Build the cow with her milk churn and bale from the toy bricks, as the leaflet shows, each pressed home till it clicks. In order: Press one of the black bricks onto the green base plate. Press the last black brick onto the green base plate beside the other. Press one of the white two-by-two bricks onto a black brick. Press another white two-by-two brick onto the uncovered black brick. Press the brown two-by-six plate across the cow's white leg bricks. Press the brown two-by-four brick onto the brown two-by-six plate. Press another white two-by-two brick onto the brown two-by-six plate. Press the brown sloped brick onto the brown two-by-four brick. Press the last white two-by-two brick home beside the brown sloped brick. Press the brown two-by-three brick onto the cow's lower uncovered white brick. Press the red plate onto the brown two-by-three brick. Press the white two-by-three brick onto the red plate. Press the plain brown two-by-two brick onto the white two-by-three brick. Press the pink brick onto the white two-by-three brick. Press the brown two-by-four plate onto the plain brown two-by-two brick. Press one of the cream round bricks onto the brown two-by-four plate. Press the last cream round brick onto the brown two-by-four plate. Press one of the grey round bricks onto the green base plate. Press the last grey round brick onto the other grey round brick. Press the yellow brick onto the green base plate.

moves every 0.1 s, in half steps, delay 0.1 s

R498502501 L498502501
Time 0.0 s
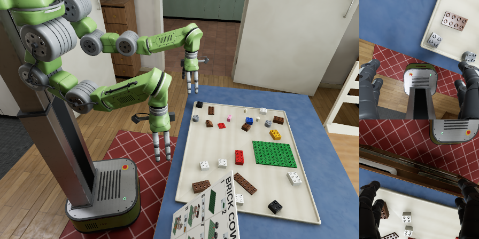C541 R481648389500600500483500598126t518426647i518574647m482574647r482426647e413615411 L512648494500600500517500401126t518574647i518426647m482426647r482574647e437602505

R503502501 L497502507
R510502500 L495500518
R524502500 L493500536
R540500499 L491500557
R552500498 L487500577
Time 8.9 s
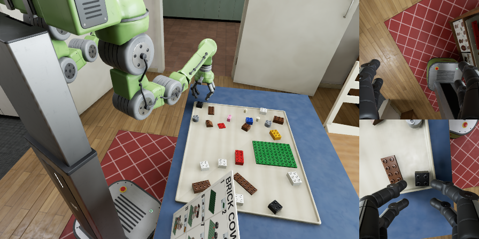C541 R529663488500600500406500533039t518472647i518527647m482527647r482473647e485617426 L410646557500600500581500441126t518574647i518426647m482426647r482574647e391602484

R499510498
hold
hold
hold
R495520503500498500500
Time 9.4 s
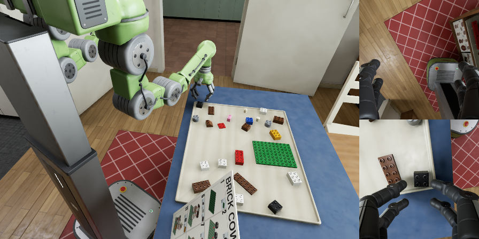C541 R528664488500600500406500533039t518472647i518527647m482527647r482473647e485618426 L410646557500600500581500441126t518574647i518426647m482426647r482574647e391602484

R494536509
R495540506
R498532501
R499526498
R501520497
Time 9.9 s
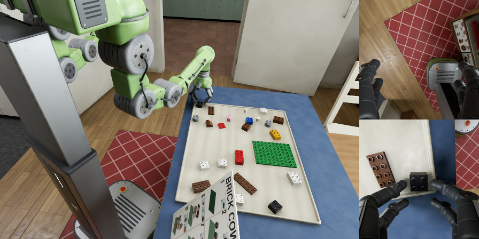C541 R528672490500600500405500532039t518472647i518527647m482527647r482473647e485621426 L410646557500600500581500441126t518574647i518426647m482426647r482574647e391602484

R499512498
hold
R499504498
hold
Rt500503500i500497500m500497500r500503500
Rt500505500i500495500m500495500r500505500
Rt500505500m500495500
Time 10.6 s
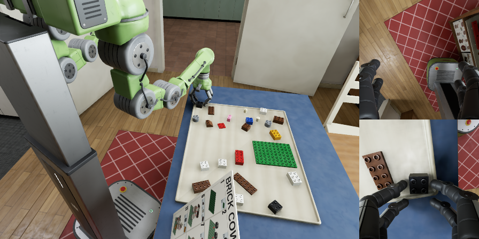C541 R528673490500600500405500532034t518475647i518525647m482525647r482474647e484621426 L410646557500600500581500441126t518574647i518426647m482426647r482574647e391602484

Rt500505500i500495500m500495500r500505500
Rt500505500i500495500m500495500r500505500
Rt500500499i500500499m500495500r500505500
Rt500499500m500495500r500505500
Rm500495500r500505500
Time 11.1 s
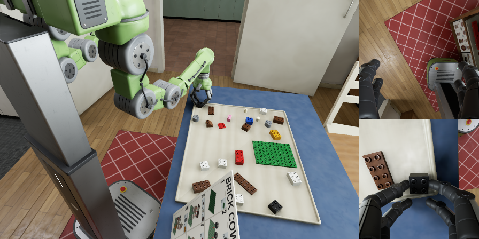C541 R528673490500600500405500532030t518477647i518523646m482518647r482480646e484622426 L410646557500600500581500441126t518574647i518426647m482426647r482574647e391602484

Rm500495500r500505500
Ri500501501m500495500r500505500
Rm500495500r500505500
Rm500495500r500505500
Rm500494500r500505500
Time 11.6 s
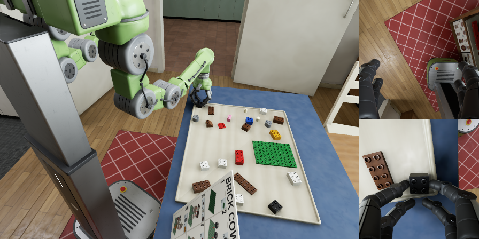C541 R528673490500600500405500532032t518477647i518524647m482511647r482487646e484622426 L410646557500600500581500441126t518574647i518426647m482426647r482574647e391602484

Rm500494499r500505500
Rm500494499r500505500
Rr500505500
Rr500505500
Rt500507498i500491498m500490496r500507497
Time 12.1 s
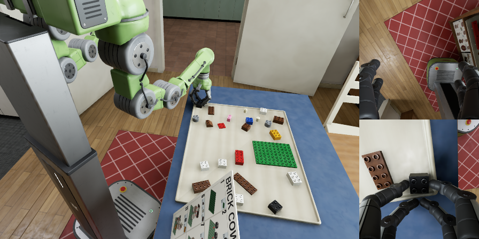C541 R528673490500600500405500532031t518477647i518524647m482508648r482493647e484622426 L410646557500600500581500441126t518574647i518426647m482426647r482574647e391602484

Rt500520492i500473489m500473484r500523486
Rt500530485i500459477m500459470r500536473
Rt500533483i500455473m500457465r500539469
Rt500532483r500538470
R503498493
R508486487r500537471
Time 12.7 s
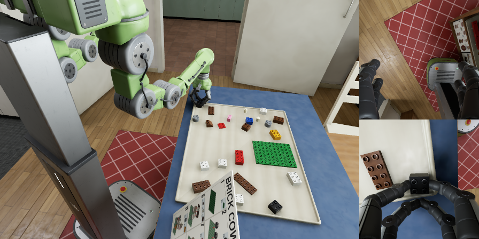C541 R527673490500600500405500532025t518481646i518521646m482505646r482497644e484622426 L410646557500600500581500441126t518574647i518426647m482426647r482574647e391602484

R518470476500498500500
R534460458502496499500t500529485i500459476m500460469r500535474
R551462436500494500500t500524489i500465483m500466476r500529481
R561470422500494500500t500527487i500461479m500462472r500532477
R566476416500494500500t500530485i500457476m500459468r500536473
